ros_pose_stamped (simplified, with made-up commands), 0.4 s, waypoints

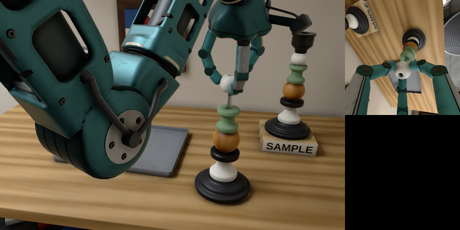R 515 -138 1087, 26 7 -96, -77 61 -16, 31, tips 0 -24 152, 21 12 152, -20 12 152. Base. Camera -19 -210 1249, 87 30 -40, 33 -95 1
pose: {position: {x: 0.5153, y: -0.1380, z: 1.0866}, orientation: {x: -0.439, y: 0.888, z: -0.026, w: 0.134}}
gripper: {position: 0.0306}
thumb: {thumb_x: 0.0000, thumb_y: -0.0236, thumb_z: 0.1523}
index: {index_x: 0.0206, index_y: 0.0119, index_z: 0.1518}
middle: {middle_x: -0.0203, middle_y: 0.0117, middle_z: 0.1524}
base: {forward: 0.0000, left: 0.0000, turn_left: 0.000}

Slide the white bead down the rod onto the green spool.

pose: {position: {x: 0.5154, y: -0.1382, z: 1.0645}, orientation: {x: -0.439, y: 0.888, z: -0.026, w: 0.134}}
gripper: {position: 0.0161}
thumb: {thumb_x: 0.0000, thumb_y: -0.0129, thumb_z: 0.1482}
index: {index_x: 0.0077, index_y: 0.0040, index_z: 0.1459}
middle: {middle_x: -0.0065, middle_y: 0.0038, middle_z: 0.1463}
